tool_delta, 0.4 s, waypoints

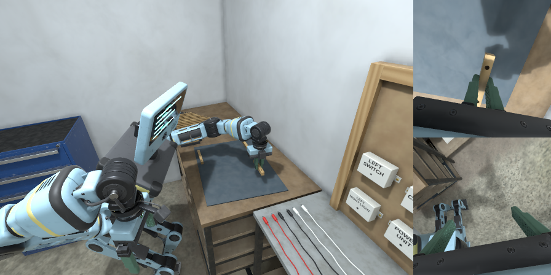R -199 475 319, 0 100 0, -8 0 -100, 110. L 207 676 842, 0 100 0, 99 0 17, 14. Base. Camera 759, -4 50 87, 100 8 0

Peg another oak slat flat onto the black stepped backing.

R500500500500500500500 L500500500500500500486 B479554500
